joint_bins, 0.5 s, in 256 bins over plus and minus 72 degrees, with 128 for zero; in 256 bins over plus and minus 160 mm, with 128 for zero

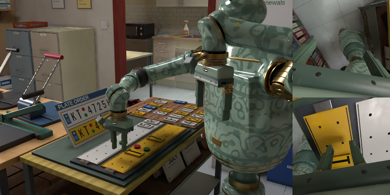R joints 75 34 -79 94 -142 109 -12, 490 -162 86, 0 1 -100, 57 -82 0, 37. L joints 138 59 -107 119 160 -121 100, 364 266 357, 0 0 -100, 0 -100 0, 110. Torso joints 373. Base. Camera 840 952 629, -37 -89 -28, -92 39 -1

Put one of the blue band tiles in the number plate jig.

119 149 135 148 126 130 156 209 128 128 128 128 128 128 128 255 128 128 128 128
